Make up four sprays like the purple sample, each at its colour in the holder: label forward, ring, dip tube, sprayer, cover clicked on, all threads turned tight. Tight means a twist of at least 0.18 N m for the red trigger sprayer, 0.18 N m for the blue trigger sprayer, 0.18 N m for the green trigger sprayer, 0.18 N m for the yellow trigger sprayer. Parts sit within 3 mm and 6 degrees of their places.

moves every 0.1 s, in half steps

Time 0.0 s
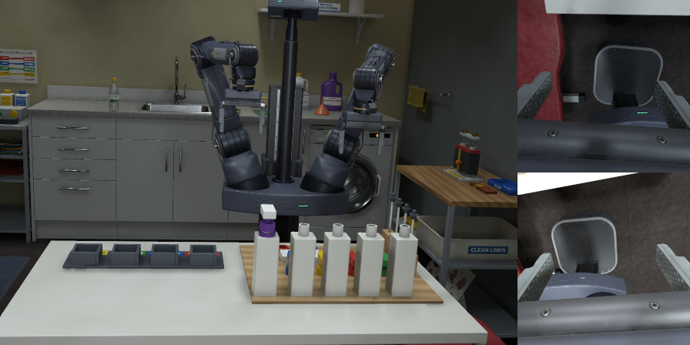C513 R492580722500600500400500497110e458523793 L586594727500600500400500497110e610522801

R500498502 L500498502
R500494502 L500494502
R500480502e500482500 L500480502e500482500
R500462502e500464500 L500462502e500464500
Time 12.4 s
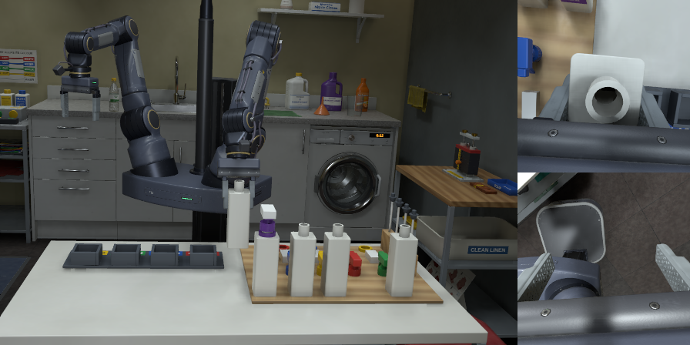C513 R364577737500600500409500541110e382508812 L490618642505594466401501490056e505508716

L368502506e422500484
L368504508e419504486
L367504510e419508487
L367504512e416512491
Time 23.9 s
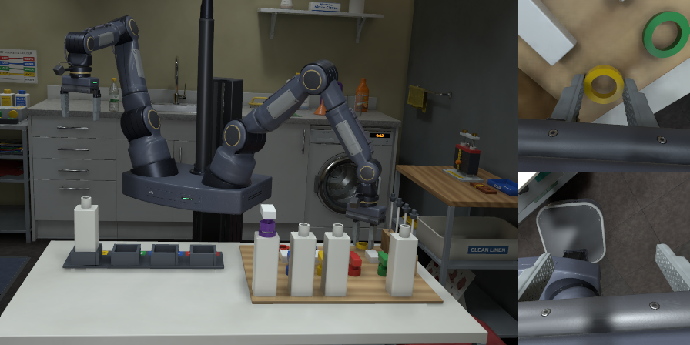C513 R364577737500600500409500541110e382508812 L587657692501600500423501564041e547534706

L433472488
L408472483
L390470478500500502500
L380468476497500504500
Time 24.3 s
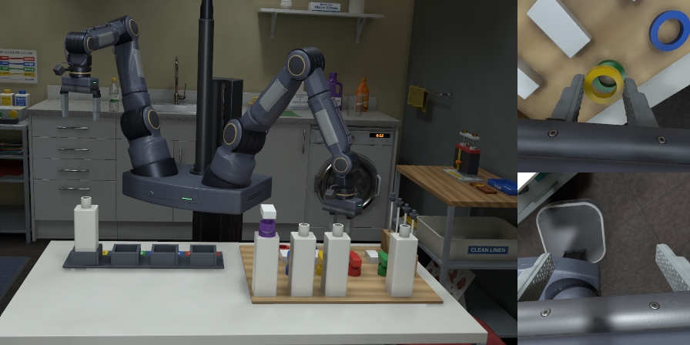C513 R364577737500600500409500541110e382508812 L566651688500600499423501564041e537524707

L375468474497500504500
L377470475497500504500
L375468474495500505500
L377468475495500505500
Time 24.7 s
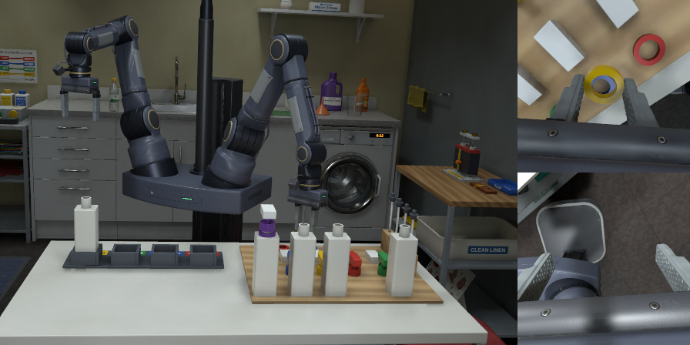C513 R364577737500600500409500541110e382508812 L542645683498600497423501564041e524515711

L375468474495500505500
L375470472495500505500e456476517
L375470472493500507500e460480516
L373468472493500507500
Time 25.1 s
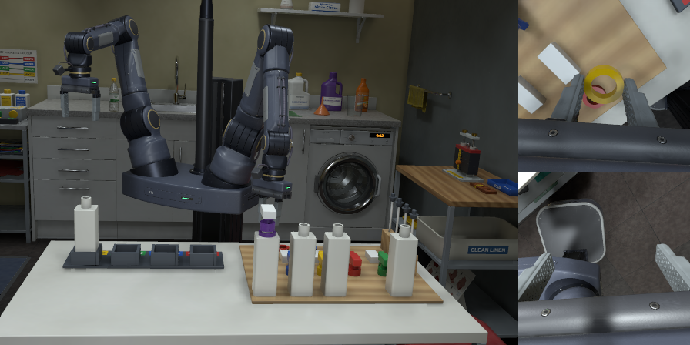C513 R364577737500600500409500541110e382508812 L515639676495600492423501564041e515510715

L377468473494500507500
L373470472494500507500
L373470472493500507500
L375470474493500507500
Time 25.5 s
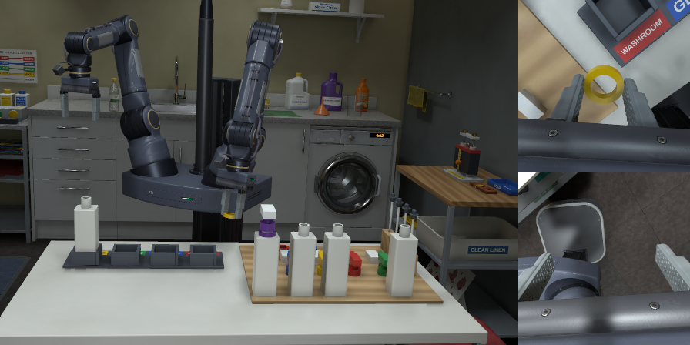C513 R364577737500600500409500541110e382508812 L484632669491599487423501564041e506508717

L373470474493500507500
L375472472493500507500
L373470472494500507500
L377470473495500505500
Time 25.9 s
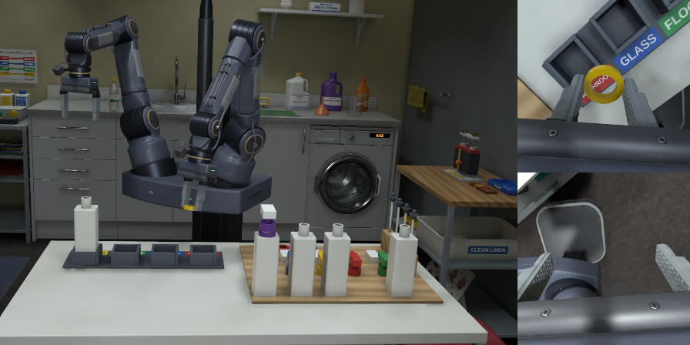C513 R364577737500600500409500541110e382508812 L457625663487598483423501563041e493507715

L377470475495500505500
L377470475495500505500
L380468476e429514500
L380468476497502504500e427516499
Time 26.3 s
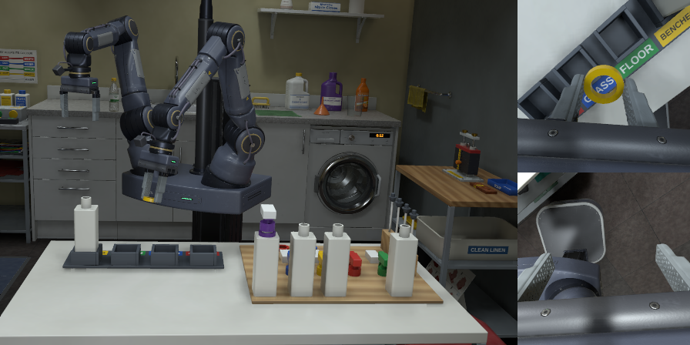C513 R364577737500600500409500541110e382508812 L430619657485597480423501563041e478510714

L377466475e427522495
L379470473498500502500
L387476475
L402484480
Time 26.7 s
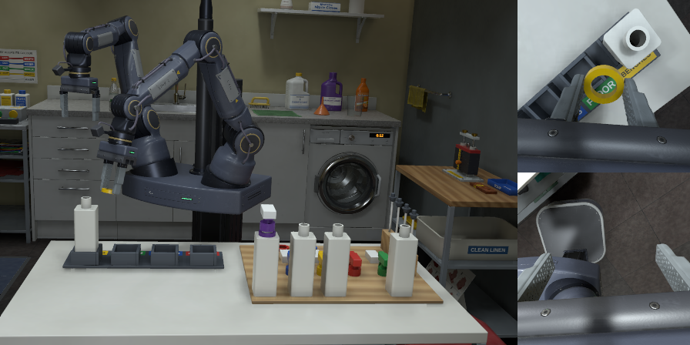C513 R364577737500600500409500541110e382508813 L403613651484597479423501563041e462516713

L420492484
L446498487
L465502491
L485502495
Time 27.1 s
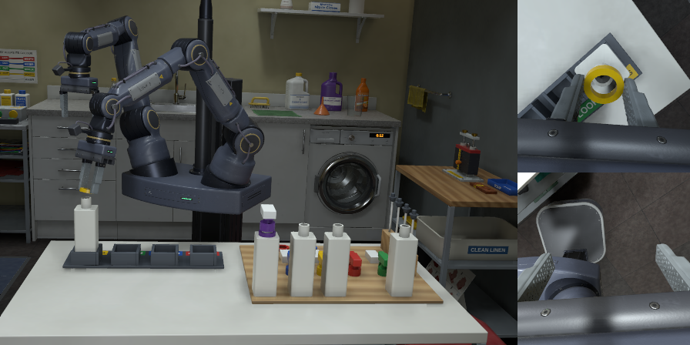C513 R364577737500600500409500541110e382508813 L392613649484596479423501564041e453522710

hold
hold
hold
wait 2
L506498501
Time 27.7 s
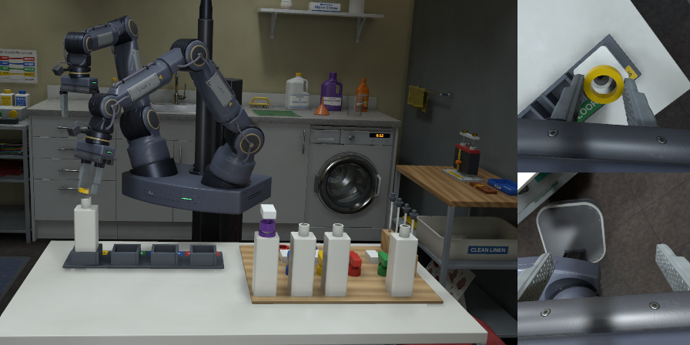C513 R364577737500600500409500541110e382508813 L392613649484596479423501564041e452522710

hold
hold
hold
hold
L504504501
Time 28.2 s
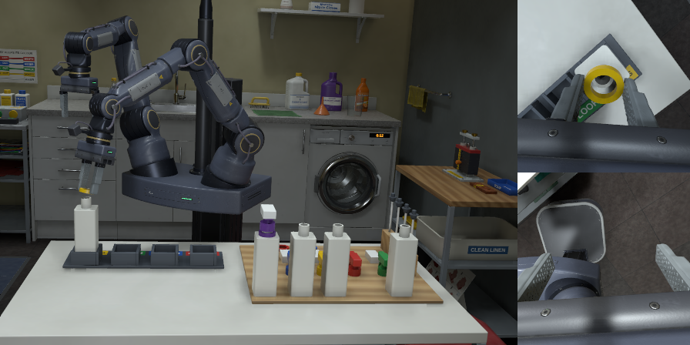C513 R364577737500600500409500541110e382508813 L392613649484596479423501564041e453522710

L506508501500500502500
L504510501
L502510500
L502508500
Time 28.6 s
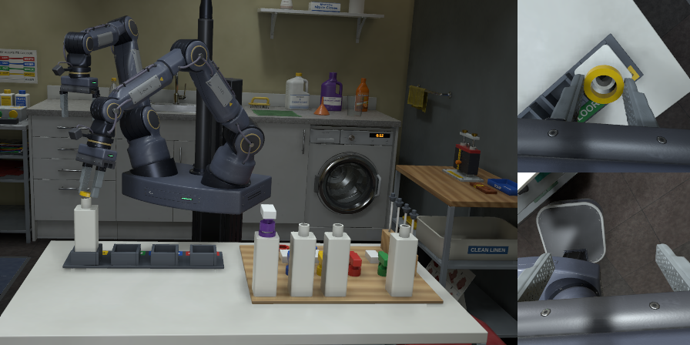C513 R364577737500600500409500541110e382508813 L393616648483596479423500564041e452523710

L500504498502500498500
L497500495505500495500
L497502495515500489500
L500504498522500482500
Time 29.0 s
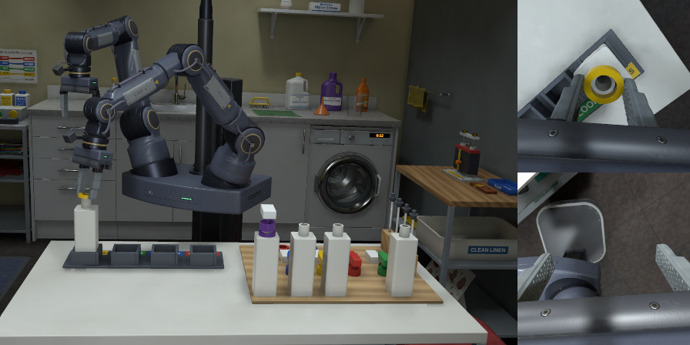C513 R364577737500600500409500541110e382508813 L392617647489599486423500564041e450526707

L502504500525500479500
L504506503522500480500
L504508503515500489500
L504508503
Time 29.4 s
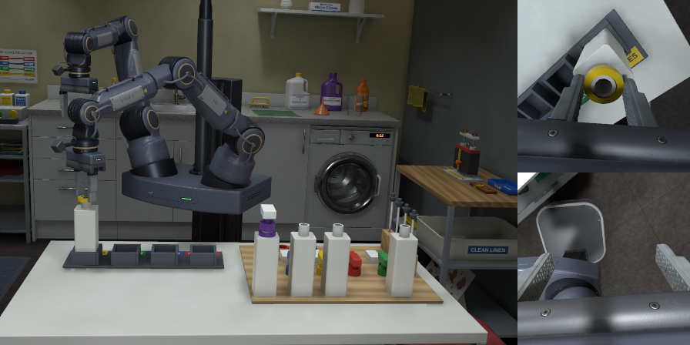C513 R364577737500600500409500541110e382508813 L392619648501600500423501564041e445535701

L505508503
L504510503
L502510500500500500500
L502512500
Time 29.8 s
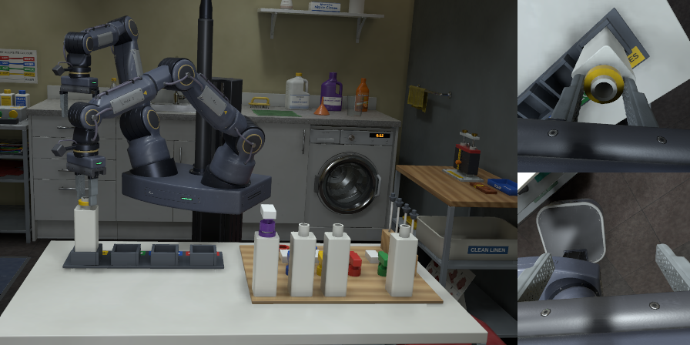C513 R364577737500600500409500541110e382508813 L392621648501600500423501564041e444536700

L502510500
L502510500
L502508502
hold
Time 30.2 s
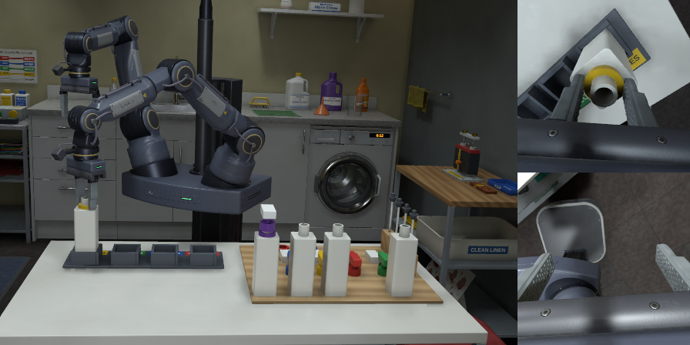C513 R364577737500600500409500541110e382508813 L392623648501600500423500564041e444537700

hold
L504498501
hold
L502498500500500500514
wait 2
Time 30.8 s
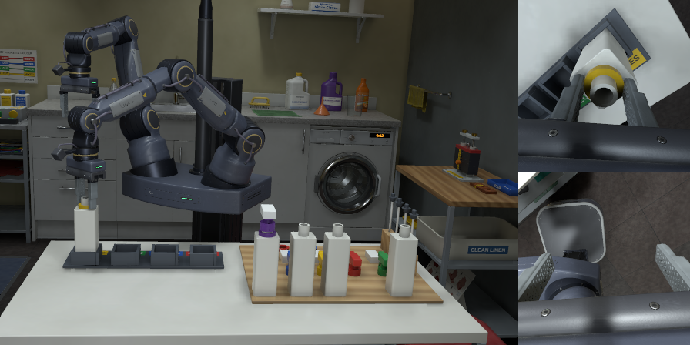C513 R364577737500600500409500541110e382508813 L392623648501600500423501564043e444537700

hold
hold
hold
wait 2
L504476501
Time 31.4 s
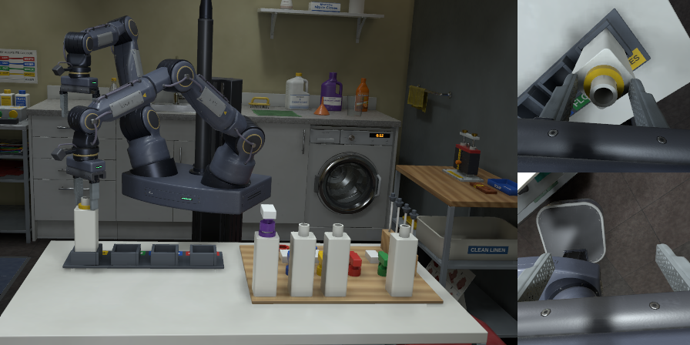C513 R364577737500600500409500541110e382508813 L392623648501600500423501564055e444537700

L504454501500500500475
L512450502
L524458503
L551468502
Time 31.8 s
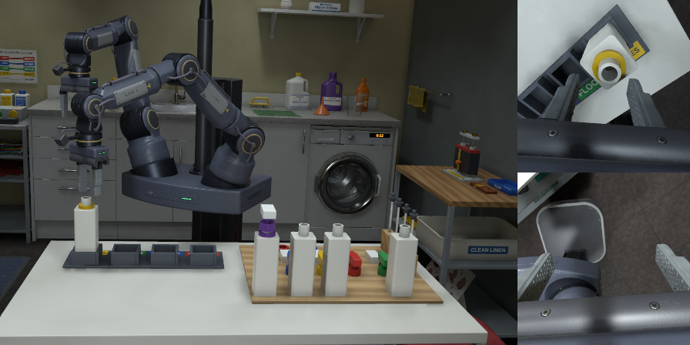C513 R364577737500600500409500541110e382508813 L395613648501600500423501564044e447532701

L579474502
L604482501500496500500
L622486502500494500500
L630490504500492500500
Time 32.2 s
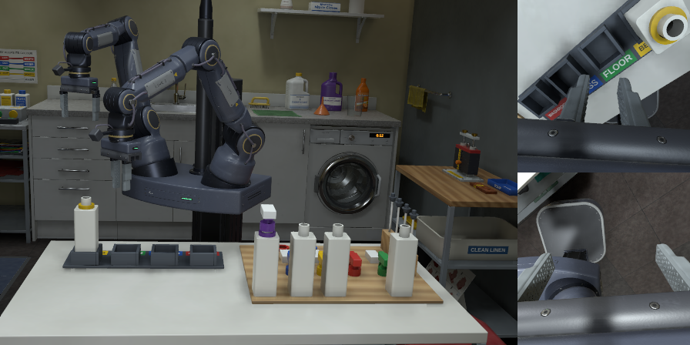C513 R364577737500600500409500541110e382508813 L419610648501600500421501561030e461521704

L630492504500490500500e575456522
L628496504498488500500e569464522
L630496504498486500500e571468521
L630496502498484500500
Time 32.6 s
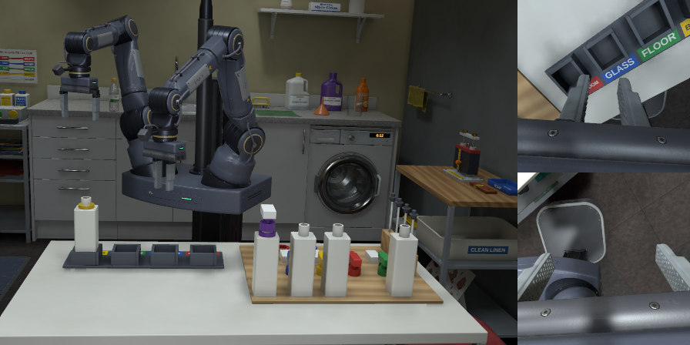C513 R364577737500600500409500541110e382508813 L443609649500600499416501555030e478512709

L628498502500482500500
L628500502500480500500
L630500502498478500500
L628500504498478500500
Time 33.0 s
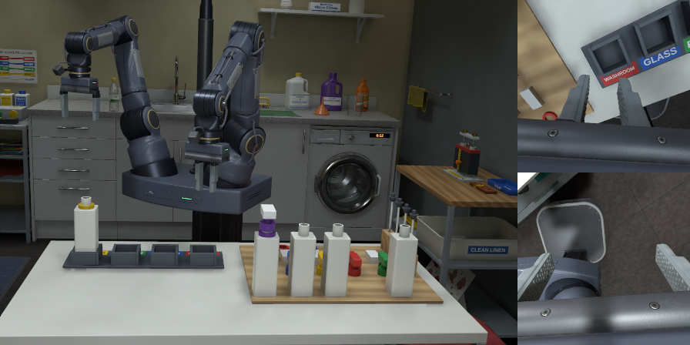C513 R364577737500600500409500541110e382508812 L475609649500600498408501540030e493508713

L626500503498478500500
L628500502498478500500
L626500501498478500500
L626502501498478500500
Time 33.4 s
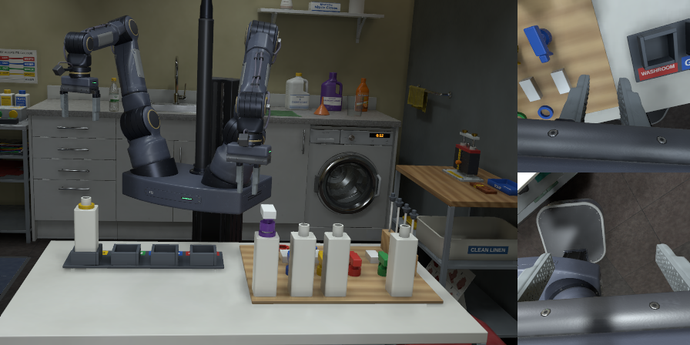C513 R364577737500600500409500541110e382508812 L502609649500600496403501524030e504508717

L630502502498478500500
L628500504498480500500
L628498504496480499500
L626500503498480500500
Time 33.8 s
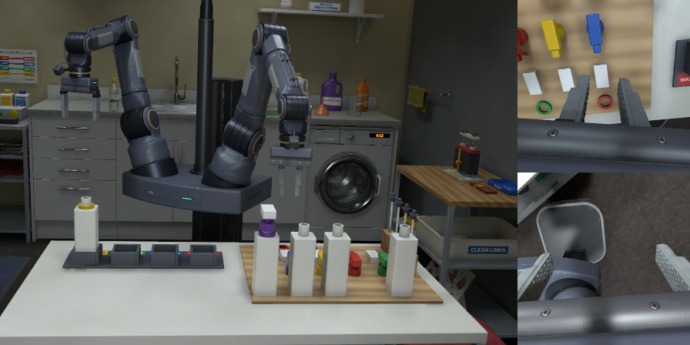C513 R364577737500600500409500541110e382508812 L531610649500600495400501508030e511509716

L628500502498482500500
L626500501498484500500
L628498504498484500500e515526454
L626498503498486500500
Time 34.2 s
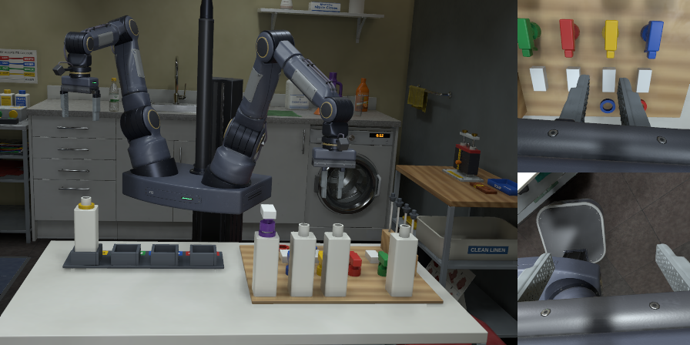C513 R364577737500600500409500541110e382508812 L558610650500600494400500496030e514513708

L626498503498490500500
L628498504498492500500
L630498504498494500500
L626500503
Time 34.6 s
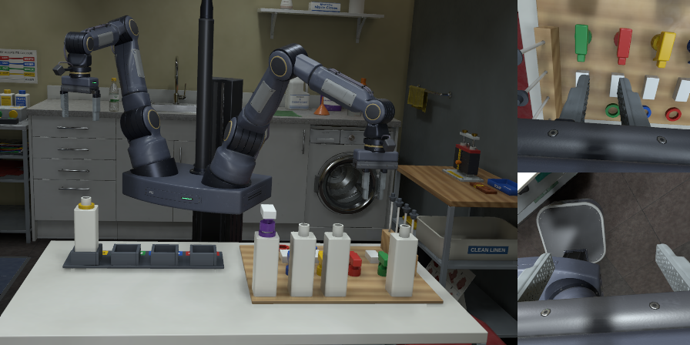C513 R364577737500600500409500541110e382508812 L583610650500600493400500491030e524523698

L620500504
L607498504
L587498504
L565498503
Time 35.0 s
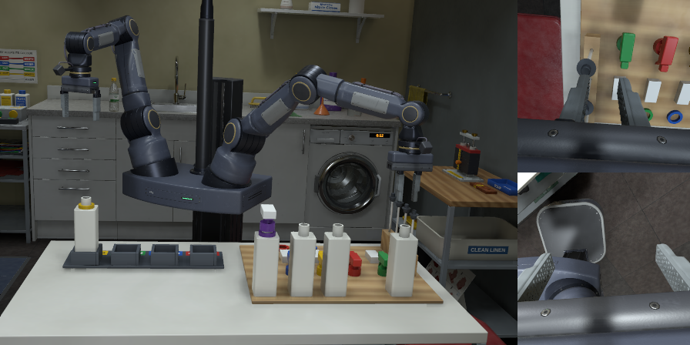C513 R364577737500600500409500541110e382508812 L608610650500600493400500490030e539538693

L542498503
L520498502
hold
hold
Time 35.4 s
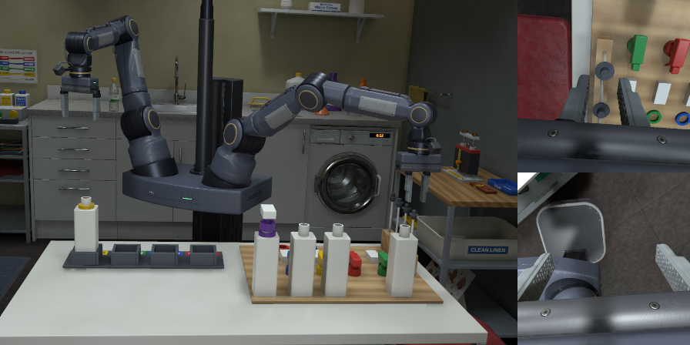C513 R364577737500600500409500541110e382508812 L612610650500600493400500490030e544543693

hold
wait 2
L497496504
L495496503
hold
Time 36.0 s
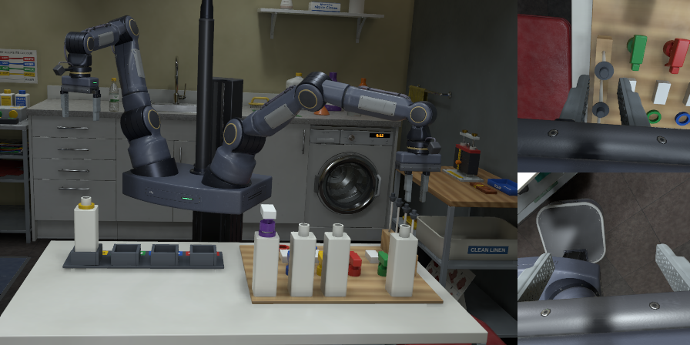C513 R364577737500600500409500541110e382508812 L612610651501600493400500490030e543543693

hold
hold
L500514502
L498528502500498500500
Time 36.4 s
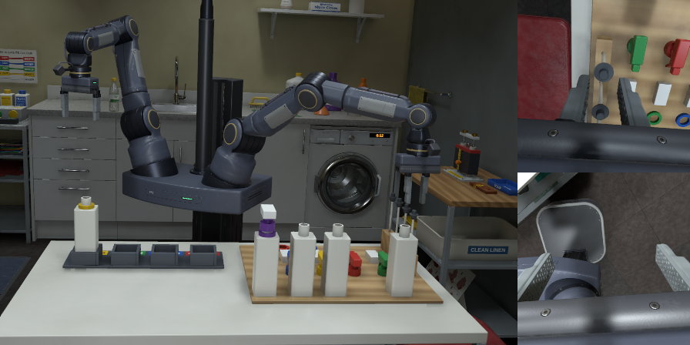C513 R364577737500600500409500541110e382508812 L612611650501600493400500490030e543543692

L498530500
L498524500
L500516502
L500510502
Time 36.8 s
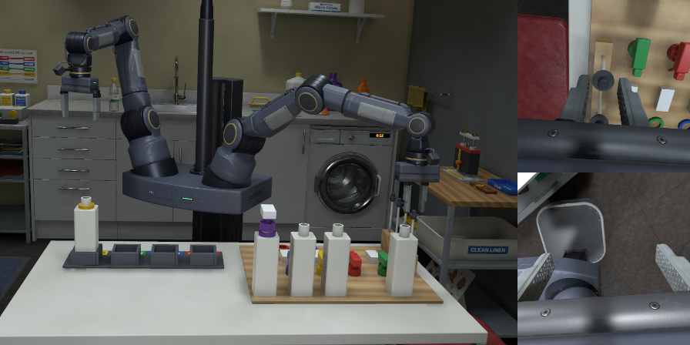C513 R364577737500600500409500541110e382508812 L612617650501600493401500490030e544545691

hold
hold
L499496504500500500470
hold
hold
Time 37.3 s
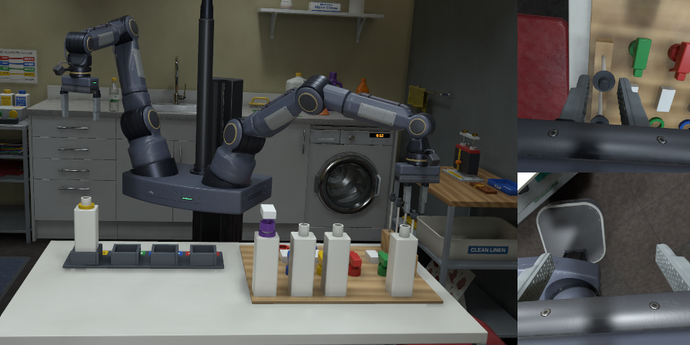C513 R364577737500600500409500541110e382508812 L612618650501600493401500490023e544545691

L498498502
hold
hold
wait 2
L500474502
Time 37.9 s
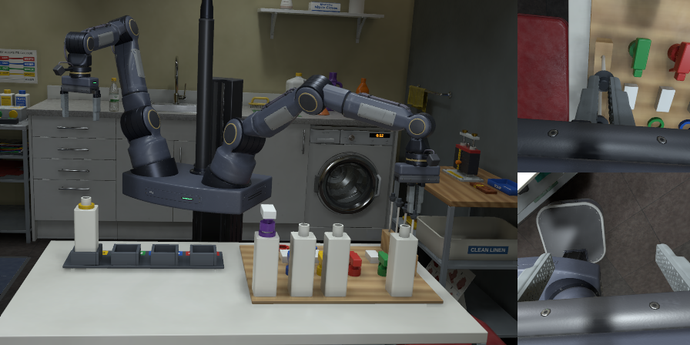C513 R364577737500600500409500541110e382508812 L612618650501600493401500490010e544545691

L500448502
L499432504
L497430504
L491444502
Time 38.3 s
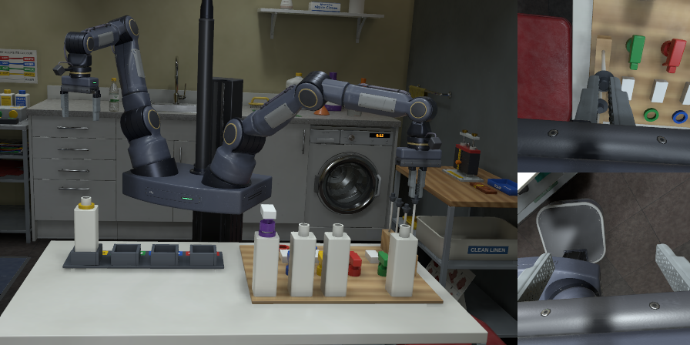C513 R364577737500600500409500541110e382508812 L612605650501600493401500490010e544542693

L481462502
L459472502e461462500
L434478503
L406478501
